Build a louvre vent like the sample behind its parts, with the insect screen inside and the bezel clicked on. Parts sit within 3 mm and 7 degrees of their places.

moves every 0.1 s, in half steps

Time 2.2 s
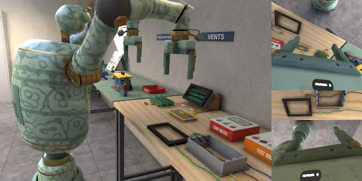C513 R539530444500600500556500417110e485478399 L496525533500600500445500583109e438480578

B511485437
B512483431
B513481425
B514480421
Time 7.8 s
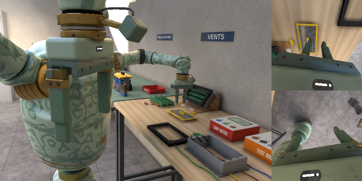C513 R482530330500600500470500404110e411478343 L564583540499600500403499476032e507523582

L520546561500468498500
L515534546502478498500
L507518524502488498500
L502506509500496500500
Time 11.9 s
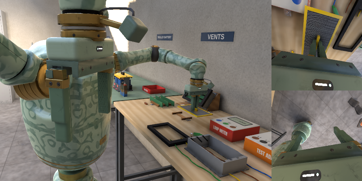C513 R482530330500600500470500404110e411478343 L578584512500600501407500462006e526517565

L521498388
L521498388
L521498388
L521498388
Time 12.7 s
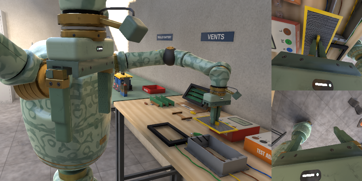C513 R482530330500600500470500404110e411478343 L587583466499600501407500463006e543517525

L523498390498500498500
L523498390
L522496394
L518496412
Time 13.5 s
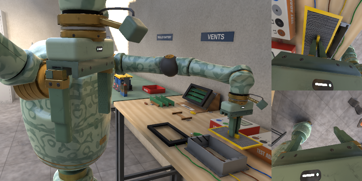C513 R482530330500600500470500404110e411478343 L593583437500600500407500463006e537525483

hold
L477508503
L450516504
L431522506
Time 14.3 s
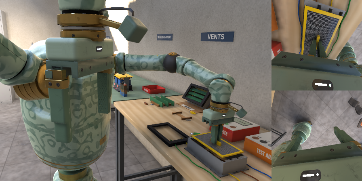C513 R482530330500600500470500404110e411478343 L578592437500600500408500462006e543523499

L496536501
L500542502
L500550500
L500548500
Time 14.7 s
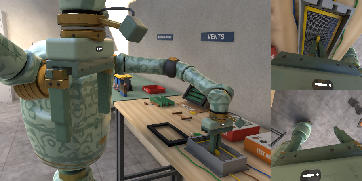C513 R482530330500600500470500404110e411478343 L578601437500600500408500462006e543528498

L500536500
L498518500
L498504502
hold
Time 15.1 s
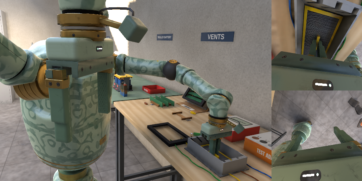C513 R482530330500600500470500404110e411478343 L578605437500600500408500462006e543531498

hold
L500500500
hold
L500500500500500500515
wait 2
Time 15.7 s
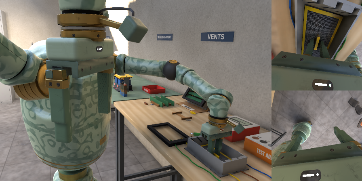C513 R482530330500600500470500404110e411478343 L578605437500600500408500462021e543531498

hold
L498484500
L498458500
L499428506
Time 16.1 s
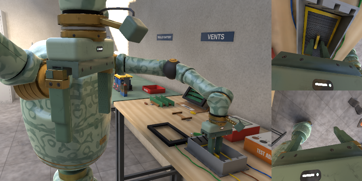C513 R482530330500600500470500404110e411478343 L578602437500600500408500462021e543529498

L498404512
L492412537
L483444572
L477478601
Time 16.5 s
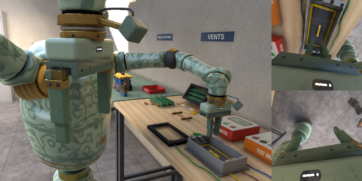C513 R482530330500600500470500404110e411478343 L576585445501600500408501462021e544518509

L474494613
L474500615
L474502615
L474502613
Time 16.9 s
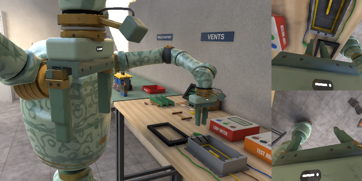C513 R482530330500600500470500404110e411478343 L571584468501600500408501462021e542516533

L474502613
L474502615
L472502615
L474500615
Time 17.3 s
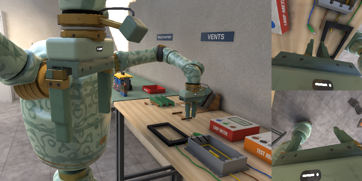C513 R482530330500600500470500404110e411478343 L565585491501600500408501462021e533516555

L474500613
L474502613
L474502615
L476502615500502502500
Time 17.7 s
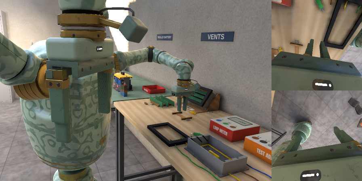C513 R482530330500600500470500404110e411478343 L560585514501600500408501462021e519518573

L474502613
L474502613
L476502614
L476502615
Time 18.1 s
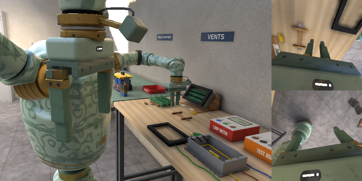C513 R482530330500600500470500404110e411478343 L555585537500600499407500463021e500526586

L476502615
L476502615e419546524
L474502613
L476502615
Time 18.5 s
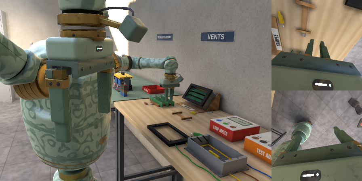C513 R482530330500600500470500404110e411478343 L550585560500600499407500462021e484535591

L475502617504500501500
L476500615
L473502617e452510504
L473504617e461512502
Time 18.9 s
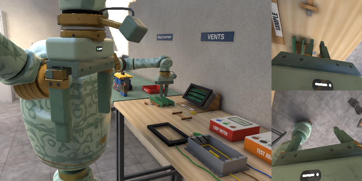C513 R482530330500600500470500404110e411478343 L544585584500600499407500462021e473538593

L476510615
L478512604
L483512582
L487510554
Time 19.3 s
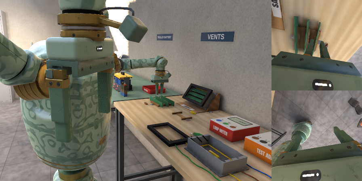C513 R482530330500600500470500404110e411478343 L540587604500600499407500462021e468538593

hold
hold
L500498502
hold
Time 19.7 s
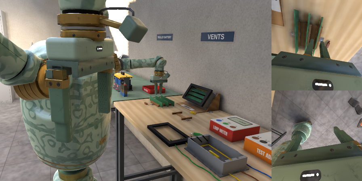C513 R482530330500600500470500404110e411478343 L539588607500600500407500463021e468537593

L498510500500500498500
L497530495e490516498
L495542495e493524496
L497544495
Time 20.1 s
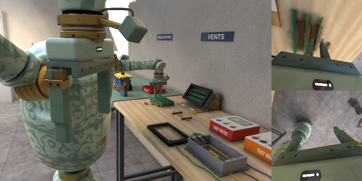C513 R482530330500600500470500404110e411478343 L538593606500600500407500462021e467540593

L498538498500500498500
L498536500
L500526500
hold
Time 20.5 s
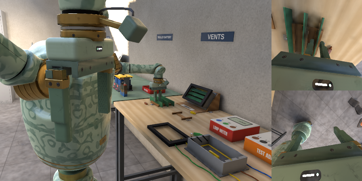C513 R482530330500600500470500404110e411478343 L538601606501600500407501463021e467542592

hold
hold
L498500500500500500478
L500500500
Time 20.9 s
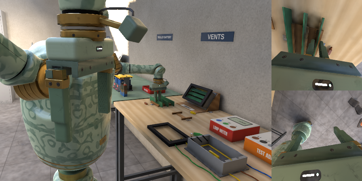C513 R482530330500600500470500404110e411478343 L538601606501600500407501462003e467542592

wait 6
L500500502
hold
hold
hold
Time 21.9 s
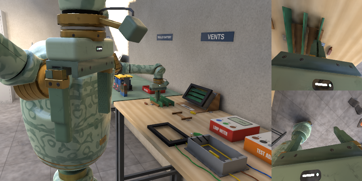C513 R482530330500600500470500404110e411478343 L538601606501600500407501462002e467542592

L500474502
L500446498
L503420484e504482503
L505412464
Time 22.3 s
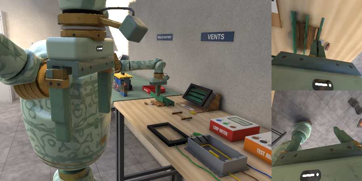C513 R482530330500600500470500404110e411478343 L539589604502600500407502462002e466540593

L512432433
L515468407500498502500
L519488392e525502499
L519498388e529508498
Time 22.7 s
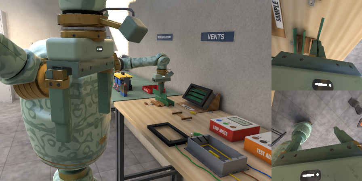C513 R482530330500600500470500404110e411478342 L542582586501600501408501461002e469537593

L518500385e540504496
L518500387
L518500387
L518502387
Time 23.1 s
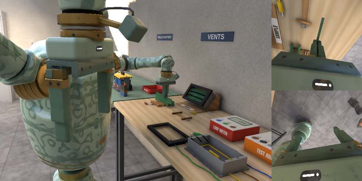C513 R482530330500600500470500404110e411478343 L546583563501600501408501461002e479536592

L519502388498498500500
L519502388
L518500387
L516500387
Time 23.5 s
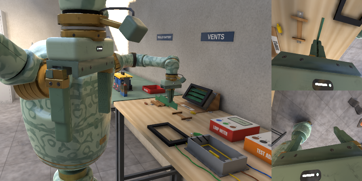C513 R482530330500600500470500404110e411478343 L550583540501600501408501461002e494529588

L518500387498498502500
L518502387e591452447
L519502388498500498500e591456437
L519500390501500494500e584462430
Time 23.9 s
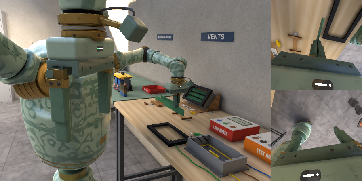C513 R482530330500600500470500404110e411478342 L555583517501600501408502460002e513519578

L521502390504500491500e582468421
L523500390505500487500
L523500390508500483500
L523500390509500477500
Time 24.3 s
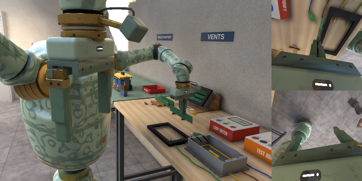C513 R482530330500600500470500404110e411478343 L560584494511599507409513461002e529513560

L527500391512500472500
L528498394513500468500
L526498393515500468500
L527498391515500466500
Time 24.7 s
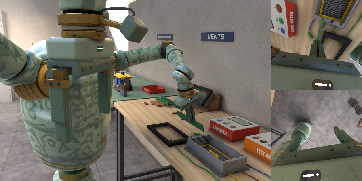C513 R482530330500600500470500404110e411478343 L565584472531593517414536463002e540510534

L529496392515500466500
L529494392515502466500
L526494393515502466500
L526496395515500466500
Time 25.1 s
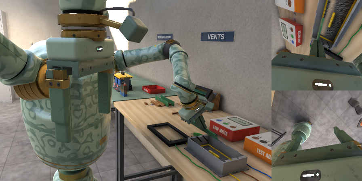C513 R482530330500600500470500404110e411478343 L571583450552581527425558469002e542508504

L523504401512500470500
L521512410511502478500
L517518430507502485500
L513518448502502490500
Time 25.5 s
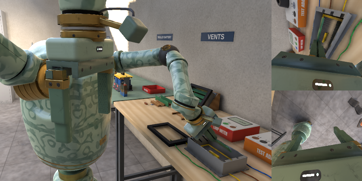C513 R482530330500600500470500404110e411478343 L575586433562572532433569473002e535514481

L508512473501500494500
L502502490
hold
L500498502
hold
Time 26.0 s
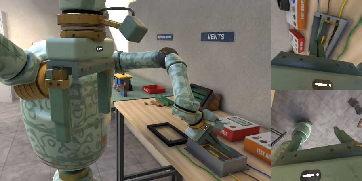C513 R482530330500600500470500404110e411478343 L575587430563571533434571473002e534516477

hold
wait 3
L508502502
L514508503
L515512505498500498500
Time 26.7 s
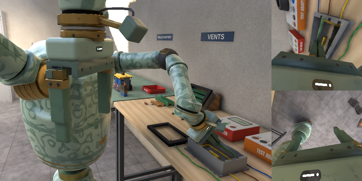C513 R482530330500600500470500404110e411478343 L577588431563571533434571473002e534517477

L515512505
L513512505
L512510502
L510510502
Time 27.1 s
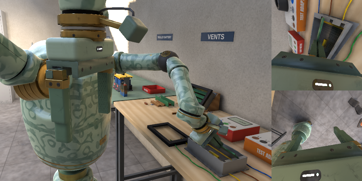C513 R482530330500600500470500404110e411478343 L580591432563570532435571473002e535520477

L510508502
L511512504500502500500
L513514507498504500500
L514516509496506499500
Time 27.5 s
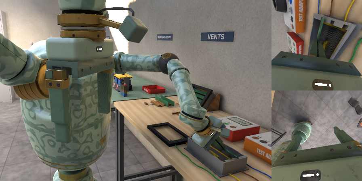C513 R482530330500600500470500404110e411478343 L583594433564570531435571474002e535522478

L516516510494506499500
L514516509
L511512506498502498500
L505506505498502498500
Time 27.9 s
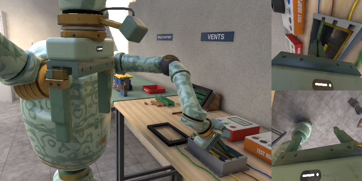C513 R482530330500600500470500404110e411478343 L586597434566570527435571473002e537524481

L502500502
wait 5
L498498500
hold
hold
hold
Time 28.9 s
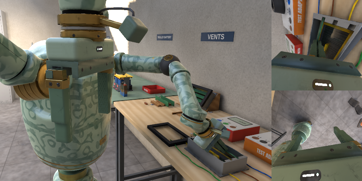C513 R482530330500600500470500404110e411478343 L586597434566570527435571473002e537524482

L500498500500500500510
L500498500500500500509
hold
hold
L492492498
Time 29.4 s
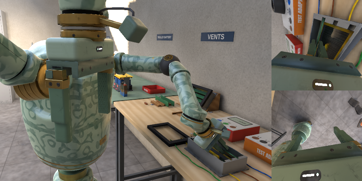C513 R482530330500600500470500404110e411478343 L586597434566570527435571473011e537524482

L477476493
L471452494496500507500
L476430499492500519500
L482434529490498529503
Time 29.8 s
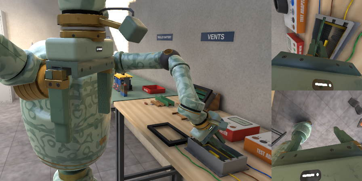C513 R482530330500600500470500404110e411478343 L581588433562574525431567472011e537517484

L482462568489498532500
L478490597487500532500
L477502610487500532500
L477504612489500532500
